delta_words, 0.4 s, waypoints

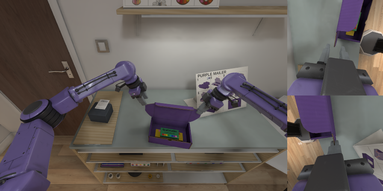R 302 478 428, -37 93 6, 15 0 99, 2. L 4 437 472, 39 92 9, -15 16 -98, 35. Base. Head 14 41. Camera 1467, 0 65 76, 100 0 0

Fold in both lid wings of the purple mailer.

R down 1 tipaway 0 close 2 L right 15 down 36 near 1 tipnear 7 tipleft 1 B500500500
